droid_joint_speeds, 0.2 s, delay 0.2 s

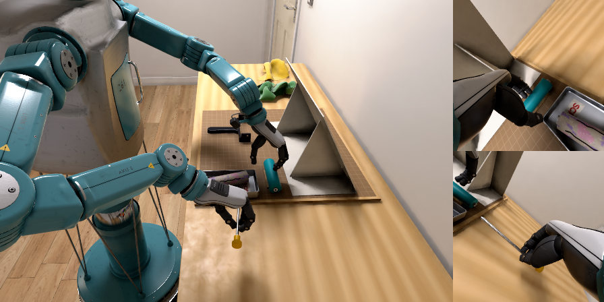R joints 14 80 -40 132 9 -57 83, 421 -356 102, 21 -4 -98, 96 -16 21, 2, tips 15 38 124, 21 54 126, 4 56 126. L joints 72 -4 -83 64 42 -66 58, 528 -106 73, -15 -3 -99, -95 28 14, 50, tips 15 -14 125, 21 -79 125, 4 -79 126. Torso joints 330. Camera 368 -809 638, 5 81 -59, 100 -6 0

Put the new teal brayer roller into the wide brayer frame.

[0.00, 0.01, 0.00, 0.01, 0.01, 0.00, 0.00, 1.00, 0.000, 0.000, 0.000, 0.000, 0.000, 0.000, 0.000, 0.000, 0.000, 0.10, -0.12, -0.13, -0.23, 0.05, -0.02, 0.32, 0.48, 0.000, 0.000, 0.000, 0.000, 0.000, 0.000, 0.000, 0.000, 0.000, -0.003]
